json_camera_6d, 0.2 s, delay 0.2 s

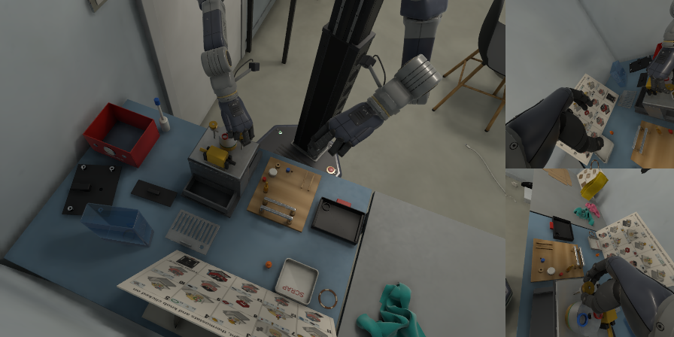R -33 -102 1018, -4 47 88, 50 77 -40, 19, tips 15 32 124, 24 64 125, 7 66 125, -10 40 60, -21 40 54. L 174 -49 780, -26 57 78, 84 -26 47, 64, tips 15 -7 125, 24 -86 126, 7 -86 126, -10 -41 66, -21 -39 59. Base. Camera 1068, 4 -48 -88
{"right": {"position": [-0.033, -0.102, 1.018], "rotation": [0.868, -0.422, 0.261, 0.495, 0.774, -0.395], "gripper": 0.019, "thumb": [0.015, 0.032, 0.124], "index": [0.024, 0.064, 0.125], "middle": [0.007, 0.066, 0.125], "ring": [-0.010, 0.040, 0.060], "little": [-0.021, 0.040, 0.054]}, "left": {"position": [0.174, -0.049, 0.780], "rotation": [-0.468, -0.782, 0.410, 0.843, -0.256, 0.473], "gripper": 0.064, "thumb": [0.015, -0.007, 0.125], "index": [0.024, -0.086, 0.126], "middle": [0.007, -0.086, 0.126], "ring": [-0.010, -0.041, 0.066], "little": [-0.021, -0.039, 0.059]}, "base": [0.000, 0.000, 0.000]}

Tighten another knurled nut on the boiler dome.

{"right": {"position": [-0.032, -0.101, 1.016], "rotation": [0.972, 0.220, -0.085, -0.234, 0.854, -0.465], "gripper": 0.004, "thumb": [0.016, 0.041, 0.121], "index": [0.023, 0.059, 0.123], "middle": [0.006, 0.060, 0.124], "ring": [-0.010, 0.042, 0.057], "little": [-0.021, 0.041, 0.052]}, "left": {"position": [0.173, -0.049, 0.780], "rotation": [-0.469, -0.782, 0.410, 0.843, -0.257, 0.473], "gripper": 0.064, "thumb": [0.015, -0.007, 0.125], "index": [0.024, -0.086, 0.126], "middle": [0.007, -0.087, 0.126], "ring": [-0.010, -0.040, 0.065], "little": [-0.021, -0.039, 0.059]}, "base": [0.000, 0.000, 0.000]}
